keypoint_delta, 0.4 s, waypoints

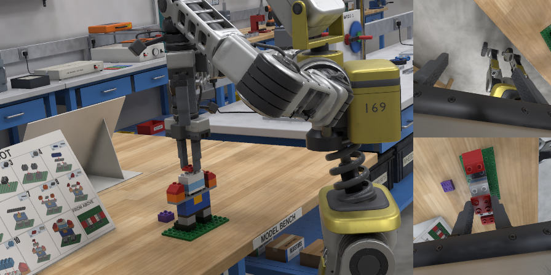R -79 459 1671, 0 100 0, 78 0 -63, 31. L -56 248 1278, 0 100 0, 9 0 100, 110. Base. Camera 628, -2 23 97, 100 8 0

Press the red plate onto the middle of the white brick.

R499503499524499481477499520 L500500500 B500500500
